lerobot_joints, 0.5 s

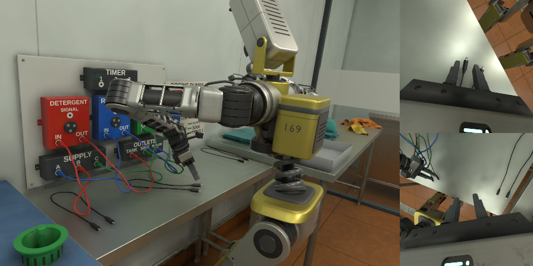R joints 146 96 -119 129 115 -95 17, 298 -307 278, 13 34 -93, 41 -87 -26, 30. L joints 90 24 -118 108 -69 47 113, 291 2 50, -35 -35 -87, -70 71 0, 31. Torso joints 377. Base. Camera -264 831 460, 54 -81 -24, -82 -57 8
{"right_j1.pos": 145.6, "right_j2.pos": 95.8, "right_j3.pos": -119.3, "right_j4.pos": 128.7, "right_j5.pos": 114.5, "right_j6.pos": -95.1, "right_j7.pos": 16.7, "right_grip.pos": 27, "left_j1.pos": 90.2, "left_j2.pos": 24.4, "left_j3.pos": -118.0, "left_j4.pos": 108.4, "left_j5.pos": -68.5, "left_j6.pos": 47.4, "left_j7.pos": 112.6, "left_grip.pos": 28, "t1.pos": 377.3, "forward.pos": 0.0, "left.pos": 0.0, "turn_left.pos": 0.0}

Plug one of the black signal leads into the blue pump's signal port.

{"right_j1.pos": 145.7, "right_j2.pos": 95.8, "right_j3.pos": -119.2, "right_j4.pos": 128.7, "right_j5.pos": 114.6, "right_j6.pos": -95.2, "right_j7.pos": 16.7, "right_grip.pos": 27, "left_j1.pos": 86.2, "left_j2.pos": 23.5, "left_j3.pos": -120.1, "left_j4.pos": 104.7, "left_j5.pos": -70.1, "left_j6.pos": 45.2, "left_j7.pos": 109.7, "left_grip.pos": 0, "t1.pos": 377.0, "forward.pos": 0.1, "left.pos": 0.0, "turn_left.pos": 0.0}
